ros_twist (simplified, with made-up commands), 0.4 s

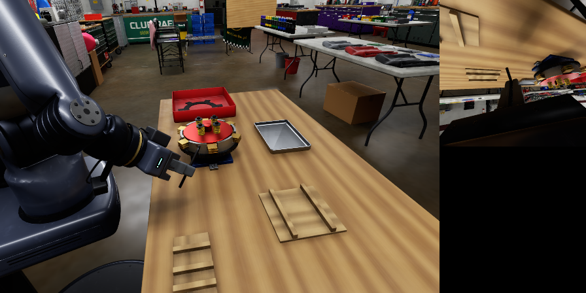R 316 -168 939, 72 14 -68, -27 96 -9, 4. Base. Camera 199 -563 1228, 38 77 -51, 89 -46 -4

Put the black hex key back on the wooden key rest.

twist: {linear: {x: -0.123, y: -0.094, z: -0.007}, angular: {x: 0.80, y: 0.20, z: -1.56}}
gripper: {position: 0.000}
cmd_vel: {linear: {x: 0.000, y: 0.000}, angular: {z: 0.000}}
